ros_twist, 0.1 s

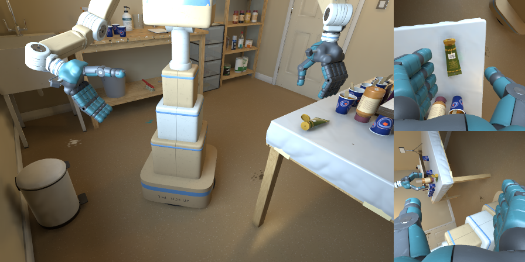R 524 -157 173, -8 87 -48, 5 -48 -88, 156, tips 0 -96 180, 43 93 184, 14 93 184, -14 93 184, -43 93 184. L 285 639 190, 0 0 -100, -76 -65 0, 104, tips 0 67 180, 43 -64 184, 14 -64 184, -14 -64 184, -43 -64 184. Camera 1259 283 524, -84 -12 -54, -16 99 3

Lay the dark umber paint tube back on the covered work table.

right_twist: {linear: {x: 0.000, y: 0.000, z: 0.000}, angular: {x: 0.00, y: 0.00, z: 0.00}}
right_gripper: {position: 0.156}
right_thumb: {thumb_x: 0.000, thumb_y: 0.000, thumb_z: 0.000}
right_index: {index_x: 0.000, index_y: 0.000, index_z: 0.000}
right_middle: {middle_x: 0.000, middle_y: 0.000, middle_z: 0.000}
right_ring: {ring_x: 0.000, ring_y: 0.000, ring_z: 0.000}
right_little: {little_x: 0.000, little_y: 0.000, little_z: 0.000}
left_twist: {linear: {x: 0.002, y: -0.007, z: 0.016}, angular: {x: 0.00, y: 0.00, z: 0.00}}
left_gripper: {position: 0.105}
left_thumb: {thumb_x: 0.000, thumb_y: 0.000, thumb_z: 0.000}
left_index: {index_x: 0.000, index_y: 0.000, index_z: 0.000}
left_middle: {middle_x: 0.000, middle_y: 0.000, middle_z: 0.000}
left_ring: {ring_x: 0.000, ring_y: 0.000, ring_z: 0.000}
left_little: {little_x: 0.000, little_y: 0.000, little_z: 0.000}
